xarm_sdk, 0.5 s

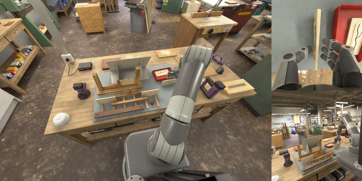R 633 -354 72, 11 9 -99, 99 0 11, 31, tips 0 -28 176, 30 26 178, 0 26 178, -30 26 178. Base. Head -11 53. Camera 13 143 847, 59 -11 -80, -19 -98 0
arm.set_servo_cartesian([632.6, -353.7, 71.8, 173.5, -4.9, 90.4])
arm.set_gripper_position(172)
arm.move_thumb(0.0, -28.3, 176.0)
arm.move_index(30.3, 25.9, 178.3)
arm.move_middle(0.0, 25.9, 178.1)
arm.move_ring(-30.3, 25.8, 178.1)
base.move(0.0, 0.0, 0.0)
head.move(-10.9, 53.3)

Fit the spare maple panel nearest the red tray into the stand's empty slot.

arm.set_servo_cartesian([632.6, -353.7, 72.1, 173.5, -4.9, 90.4])
arm.set_gripper_position(81)
arm.move_thumb(0.0, -19.5, 175.9)
arm.move_index(30.3, 15.5, 178.3)
arm.move_middle(0.0, 16.8, 178.1)
arm.move_ring(-30.3, 16.7, 178.1)
